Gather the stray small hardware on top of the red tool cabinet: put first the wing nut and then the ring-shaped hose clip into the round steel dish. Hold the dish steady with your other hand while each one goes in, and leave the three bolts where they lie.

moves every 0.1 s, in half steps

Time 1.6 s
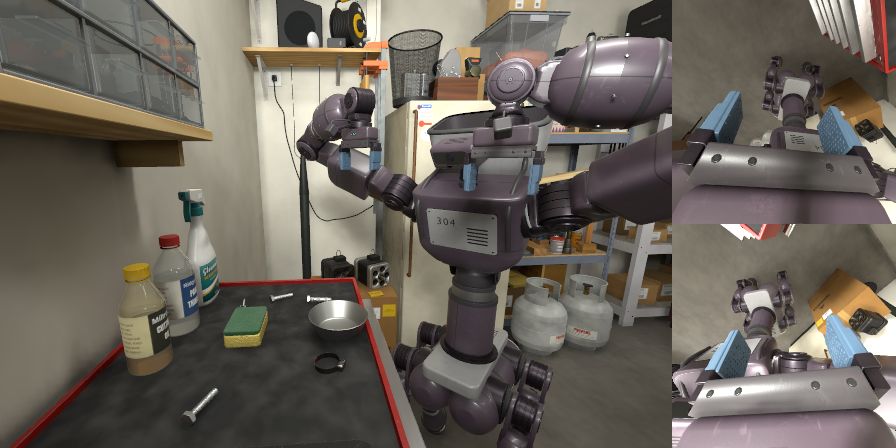C512 R516508469500600499425501566094e478487543 L576517389500600500425500566094e653487354

R500500500500500500460 L500500500500500500460
R493508493500502500460 L496504500499498502460
R480518483501506498460 L487510499500496504460
R463534468502512497500 L471522498500492507500
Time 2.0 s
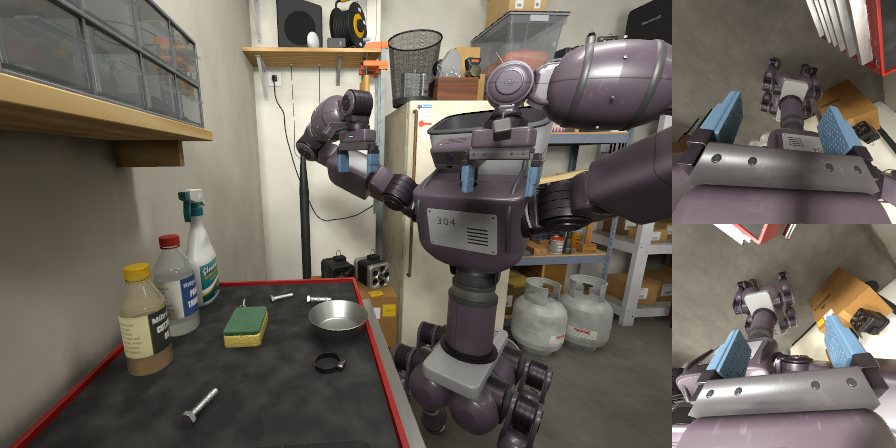C512 R514511467501600500427501568085e477487543 L574519389498600500424499565090e653487354

R446550455504518498460 L455530496498488511500
R435560446504522498472 L444538496498484515460
R433560442502524497500e485512472 L439544495496482518460
R432558439502524497500e486508466 L437546496495482520466
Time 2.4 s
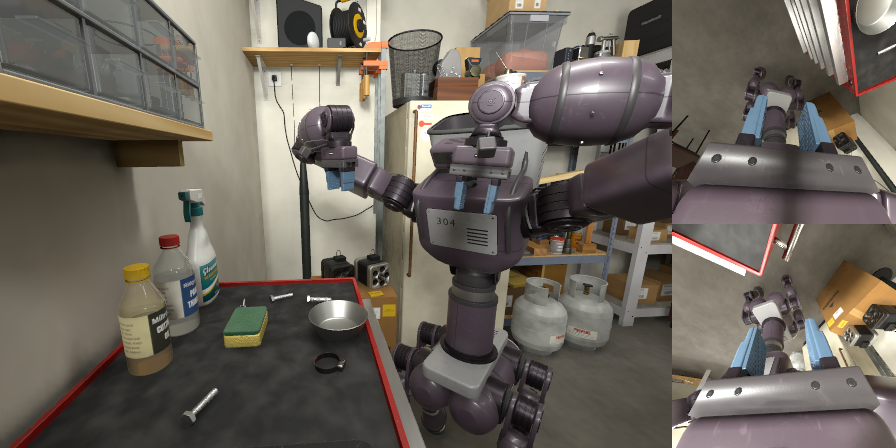C512 R501523456504600502439501579049e474490538 L563527388487599496417492556033e647489352

R430556435502522497500e486506458 L435546495495482520500
R428554434502522497500e485508453 L433546494493480519500
R426552433502522497500e487506449 L433548494493480519500
R427546431501524498500 L435546495493482519500
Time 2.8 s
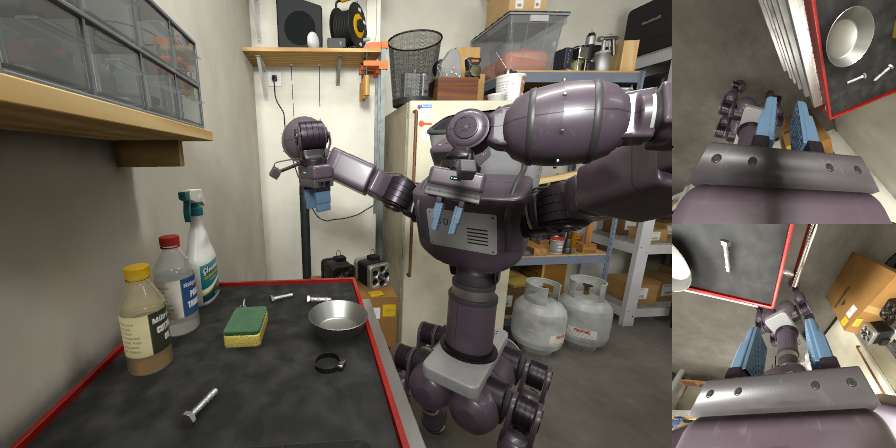C512 R486534442507600504452500588049e471491528 L549537387475596489412482545020e638491351

R427544429501524498500 L436546493491482518500
R423542427502522497500 L434546492491480518500
R423540427500522496500 L435548495489480517500e443510505
R425536428500524496500 L438548494489482517500e441510508
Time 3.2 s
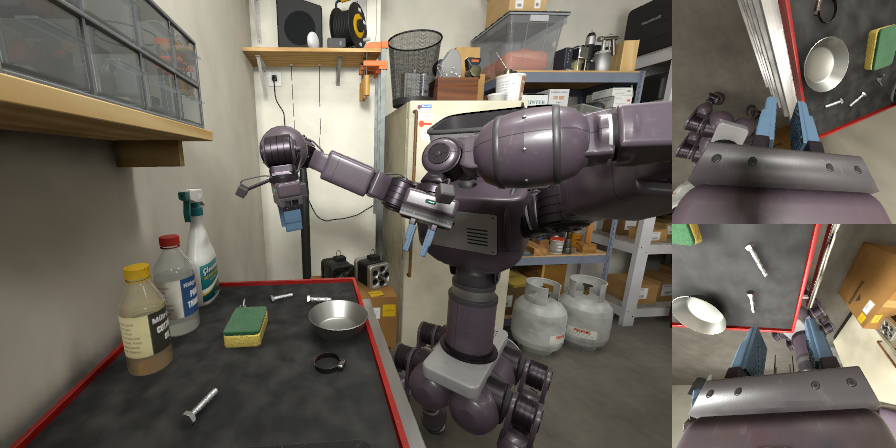C512 R470543427511599504468500595049e468495514 L535546386466592479410474534020e626494351

R428536427500524496500 L440548491488482516500
R426542426500522496500e497522421 L443552490488480516500
R426548426499522497500e500526420 L444554489488480516500
R435556434499524497500e501532423 L451554488489482514500
